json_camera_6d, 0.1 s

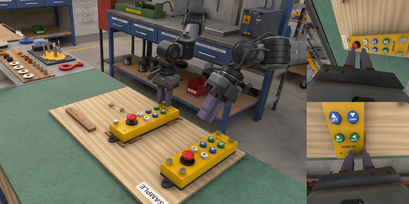R 44 -2 1062, -5 88 46, -77 -33 55, 26. L 153 42 775, -49 86 15, 78 36 51, 18. Base. Camera 565, 5 -88 -47
{"right": {"position": [0.044, -0.002, 1.062], "rotation": [-0.638, 0.326, -0.698, -0.768, -0.332, 0.547], "gripper": 0.026}, "left": {"position": [0.153, 0.042, 0.775], "rotation": [-0.383, -0.370, 0.846, 0.780, 0.361, 0.511], "gripper": 0.018}, "base": [0.000, 0.000, 0.000]}

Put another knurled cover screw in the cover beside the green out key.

{"right": {"position": [0.044, -0.004, 1.060], "rotation": [-0.638, 0.327, -0.698, -0.768, -0.332, 0.547], "gripper": 0.026}, "left": {"position": [0.153, 0.042, 0.775], "rotation": [-0.383, -0.370, 0.846, 0.780, 0.361, 0.511], "gripper": 0.018}, "base": [0.000, 0.000, 0.000]}
